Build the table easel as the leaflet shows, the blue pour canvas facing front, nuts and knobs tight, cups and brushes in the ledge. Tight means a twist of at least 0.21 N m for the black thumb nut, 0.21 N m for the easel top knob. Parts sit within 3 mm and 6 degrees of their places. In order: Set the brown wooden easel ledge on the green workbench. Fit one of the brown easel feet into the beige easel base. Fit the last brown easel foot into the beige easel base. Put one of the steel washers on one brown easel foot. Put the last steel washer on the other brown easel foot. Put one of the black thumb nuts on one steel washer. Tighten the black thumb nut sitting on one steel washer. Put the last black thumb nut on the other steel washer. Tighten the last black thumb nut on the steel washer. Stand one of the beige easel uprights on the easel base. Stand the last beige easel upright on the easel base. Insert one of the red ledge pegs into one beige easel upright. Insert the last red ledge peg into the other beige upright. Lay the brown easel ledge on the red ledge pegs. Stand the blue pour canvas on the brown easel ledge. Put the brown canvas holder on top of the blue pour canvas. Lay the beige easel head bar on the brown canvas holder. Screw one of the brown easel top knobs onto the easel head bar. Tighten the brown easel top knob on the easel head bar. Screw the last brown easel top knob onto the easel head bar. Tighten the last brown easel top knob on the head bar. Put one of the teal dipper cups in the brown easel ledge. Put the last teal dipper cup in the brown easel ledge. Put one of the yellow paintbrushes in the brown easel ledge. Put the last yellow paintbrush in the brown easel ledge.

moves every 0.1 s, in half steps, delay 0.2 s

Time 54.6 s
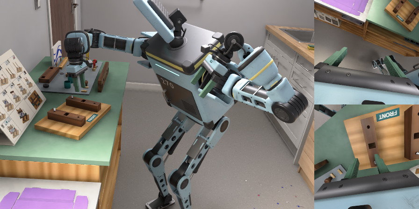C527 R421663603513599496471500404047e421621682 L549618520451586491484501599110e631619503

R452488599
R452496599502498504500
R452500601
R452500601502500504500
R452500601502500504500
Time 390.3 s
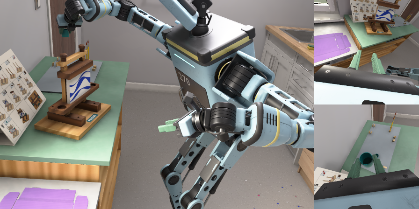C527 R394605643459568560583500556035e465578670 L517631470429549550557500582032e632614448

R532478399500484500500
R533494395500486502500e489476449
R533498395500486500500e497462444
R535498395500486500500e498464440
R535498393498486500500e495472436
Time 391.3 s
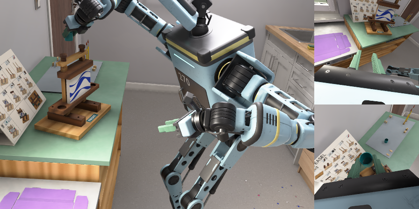C527 R412596589443568547564500577035e463561641 L517631470429550550557500582032e632615448

R533500395500486500500e521474417
R535506393500484500500e520484415
R533518397500484500500
R529540408500482502500
R525562419501482504500
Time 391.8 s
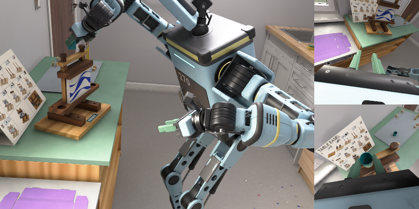C527 R423598561437567538552500585035e467556620 L518631470429550550557500582032e632614448

R518584438501484504500
R513596455500484502500
R510604464502484502500
R507604468502486502500
R504600473500486502500e489544471
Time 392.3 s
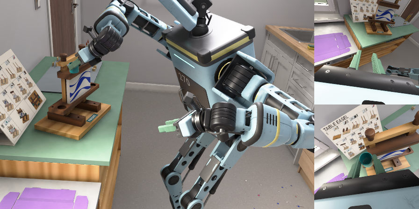C527 R429618544430565529538501592035e466564605 L517631470429549550557500582032e632615448

R496594478500488502500e490542477
R477578494500492502500e484546490
R457564509e479548506
R444556519
R446546519
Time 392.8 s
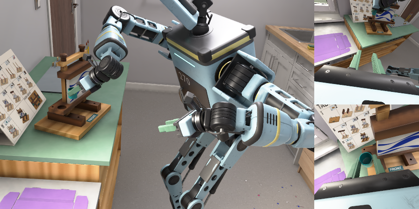C527 R427642539426564523530500596035e463577599 L518631470429549550557500582032e632614448

R458532515
R473524509
R487512504
hold
hold
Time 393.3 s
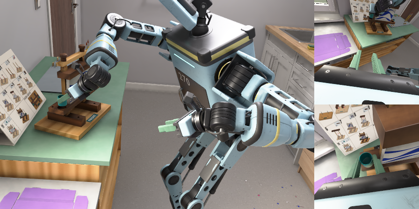C527 R416652542426564522529501596035e459585602 L517631470429549550557500582032e632614448

hold
R500504500
R498508500
R498512498502500500500
R500510498
hold
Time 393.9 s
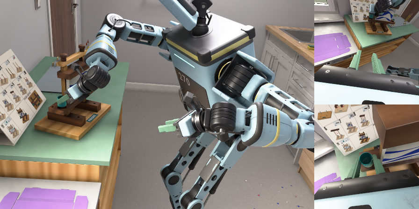C527 R415653542426564522530501596035e459586602 L517631470429549550557500582032e632614448

R500502500
hold
hold
R500504500
R500508500
R500510500
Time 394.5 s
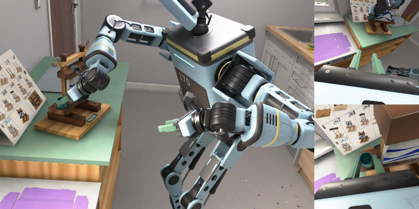C527 R415654542427564523529500596035e459587601 L517631470429549550557500582032e632614448

R500512500
R500512500
R500512500498500502500
hold
R500502500500500500500
